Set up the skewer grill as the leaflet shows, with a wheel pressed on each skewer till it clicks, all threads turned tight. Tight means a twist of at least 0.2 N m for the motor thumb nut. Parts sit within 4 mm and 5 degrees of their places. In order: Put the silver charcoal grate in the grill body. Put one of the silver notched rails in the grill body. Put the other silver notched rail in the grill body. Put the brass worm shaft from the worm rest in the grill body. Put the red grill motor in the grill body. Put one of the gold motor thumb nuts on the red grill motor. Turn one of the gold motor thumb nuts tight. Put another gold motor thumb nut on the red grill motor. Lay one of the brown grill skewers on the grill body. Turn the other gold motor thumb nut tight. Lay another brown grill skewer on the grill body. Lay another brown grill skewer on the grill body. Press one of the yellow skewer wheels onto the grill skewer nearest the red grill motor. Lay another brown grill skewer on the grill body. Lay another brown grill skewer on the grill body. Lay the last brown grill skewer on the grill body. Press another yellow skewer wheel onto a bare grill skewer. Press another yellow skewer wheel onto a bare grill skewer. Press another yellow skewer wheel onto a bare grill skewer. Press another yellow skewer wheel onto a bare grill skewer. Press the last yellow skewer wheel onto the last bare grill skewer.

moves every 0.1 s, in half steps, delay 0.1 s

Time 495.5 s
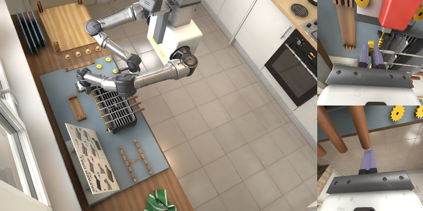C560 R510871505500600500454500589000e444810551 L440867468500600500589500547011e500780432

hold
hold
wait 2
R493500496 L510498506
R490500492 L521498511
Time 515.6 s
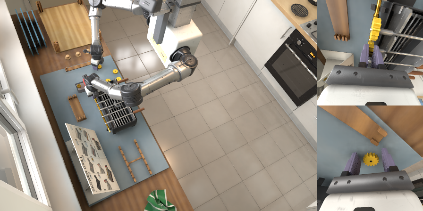C560 R445902545500600500530500595056e444805610 L452867461500600501588499547011e508779418

R500504500500500500460
R500502500500500500460
R500502500500500500490
R500502500500500500490
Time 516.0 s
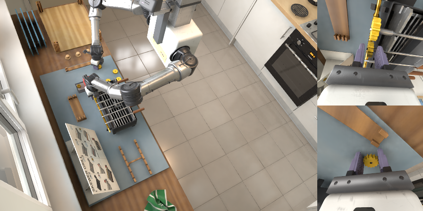C560 R445902545500600500530500595038e444805609 L452867461500600500588500547028e508778419

R500502500500500500490
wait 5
R501496498500500498500 L500488500
R505488495497502495500 L500476502498502500500
R511476485496502491500 L503460505499504502500
R515466478494504485500 L507452513499508504500
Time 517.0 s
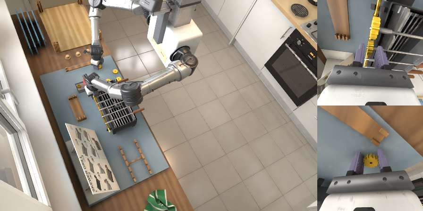C560 R446901545502600499530500595038e444805610 L452865461500600500589500546028e508777419

R520456466491504480500 L513450519500516510500
R524452463488506478500 L519456528501522514503
R527450460488506476500 L524464537502528518500
R527450460489506474500 L526474545500532518500e509470496
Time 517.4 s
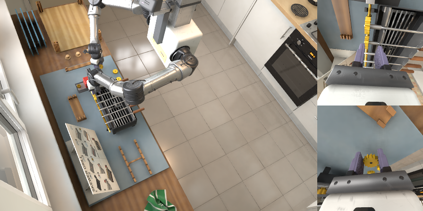C560 R449893539514599493533502594038e443802610 L454855464493600500593506537028e511770416

R525448459489508474500 L528478547501532520500e506470500
R525448461489508474500 L528478547501532520500
R527448460488506476500e495486495 L528478545501534520500
R527448460488506476500 L528480547501534520500
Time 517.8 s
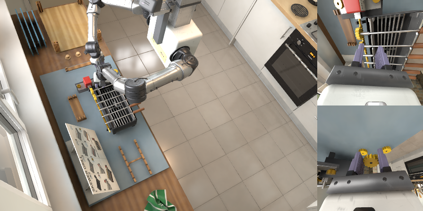C560 R455882531531594484539503592038e443800610 L460850474479598504597520515031e512764416

R525448461487506474500 L528478547501534520500
R525448461489508474500 L528476547501532520500
R525448461489508474500 L528478547501532520500
R525448461490506476500 L528478547503534520500
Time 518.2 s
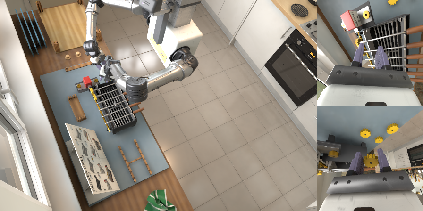C560 R460872523546585475544503590038e442799609 L466845483467594511594534492031e513761415

R525448461488506476500 L529478549501534520500
R525448461487506474500 L529478549501534520500
R525448461487508474500 L529480549501532520500
R523448461490508476500 L525482543502530518500
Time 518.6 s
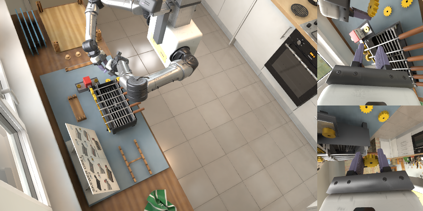C560 R465861514558574466548502588038e442800607 L472841493457588521583547471031e513761416

R522452464490506478500 L516494539502524516500
R519458468491504480500 L504506532501518512500
R513470478492504485500 L494518524500510506500
R507480488496504491500 L490522517500504502468
